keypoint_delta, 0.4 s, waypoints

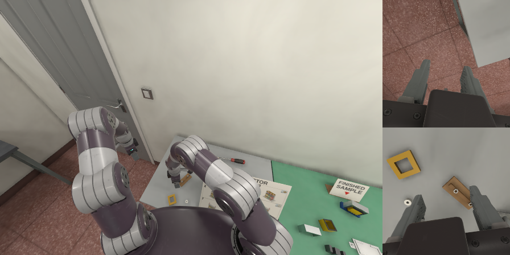R -89 807 328, 0 100 1, -15 0 99, 72. L -344 670 423, 0 100 0, 63 0 -78, 50. Base. Camera 905, 0 71 70, 100 0 0

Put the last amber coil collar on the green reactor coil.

R470537414512500502483500495 L500500500 B500500500
